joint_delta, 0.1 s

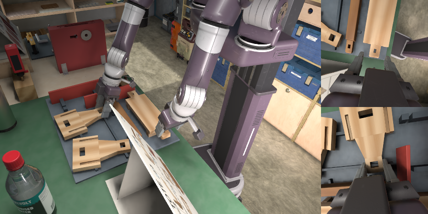R joints -27 77 3 71 -31 8 40, 567 55 35, 36 10 -93, 29 -96 0, 47. L joints 29 22 75 65 46 35 -148, 370 260 80, 9 -41 -91, -97 -22 0, 62. Torso joints 872. Camera 594 810 656, -26 -73 -63, -95 30 4

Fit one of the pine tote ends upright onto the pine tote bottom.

R500501496501508502492499
